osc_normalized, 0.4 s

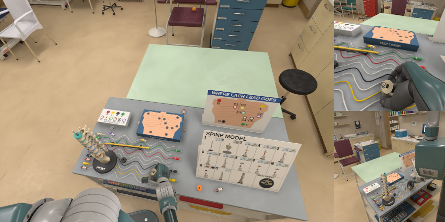R 296 -266 15, 25 43 -87, 86 -51 0, 28, tips 16 17 124, 15 77 125, 6 43 74, -10 40 66, -21 39 60. Base. Camera 20 -324 969, 57 -8 -82, -20 -98 -5

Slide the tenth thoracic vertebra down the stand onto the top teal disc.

[0.000, 0.000, 0.000, 0.000, 0.000, 0.000, 0.62, -0.004, 0.040, 0.000, 0.000, -0.033, -0.001, 0.000, 0.000, 0.000, 0.000, 0.000, 0.000, 0.000, 0.000, 0.000, 0.000, 0.000, 0.000]
